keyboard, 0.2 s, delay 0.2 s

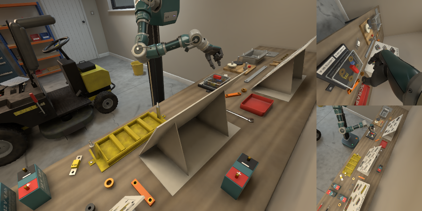R 332 346 866, 38 82 -42, 75 0 66, 30, tips 16 15 124, 16 77 125, 6 43 74, -10 40 66, -21 39 59. Base. Camera 488, -5 58 81, 100 8 0

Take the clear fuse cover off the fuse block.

> f1 s1 z6
